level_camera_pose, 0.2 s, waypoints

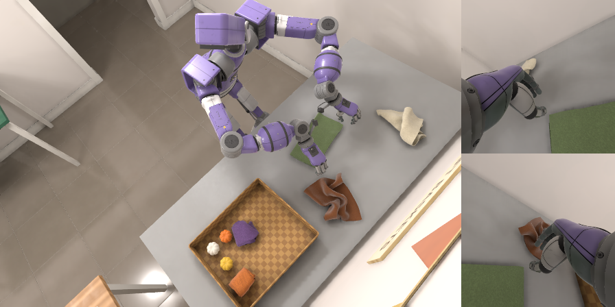R 160 1238 493, 6 99 -11, 51 -12 -85, 37, tips 15 21 124, 21 73 125, 4 73 125, -13 74 122. L 321 1236 708, 12 99 -3, -92 12 36, 31, tips 15 -24 124, 21 -70 125, 4 -70 125, -12 -70 122. Base. Camera 1311, -17 89 42, 98 19 0
R540810373506599489551488415037t500500500i500500500m500500500r500500500 L580809427512599497408512536031t500500500i500500500m500500500r500500500 B500500500

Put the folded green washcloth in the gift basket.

R537809375506599491559489420039t500499500i500501500m500501500r500501500 L579807426509600498413509548031 B500501500
